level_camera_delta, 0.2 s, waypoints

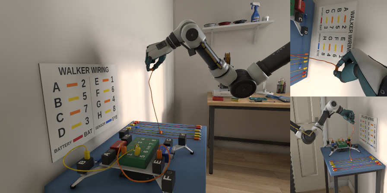R 26 2 785, -30 70 65, -91 0 -41, 0, tips 15 35 124, 16 57 125, 7 45 63, -10 43 56, -22 41 51. Base. Camera 324, -1 16 99, 100 4 0

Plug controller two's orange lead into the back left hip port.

R497502490499500500499t504530486i506471485m500500501r500500500l500500500 B500500500
